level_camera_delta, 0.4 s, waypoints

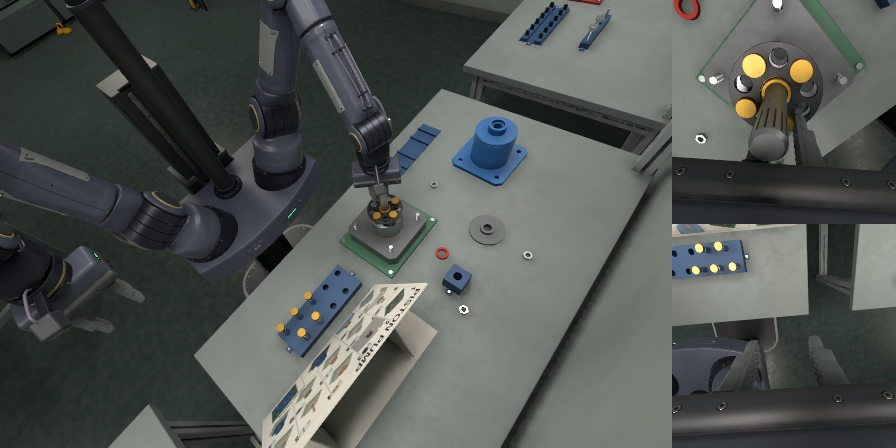R -440 446 152, 0 100 0, -66 0 -75, 50. L -24 705 500, 0 100 0, -100 0 2, 19. Base. Camera 1649, -17 84 51, 98 19 0

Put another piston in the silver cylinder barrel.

R500500500500500500500 L500501500500500500511 B500500500
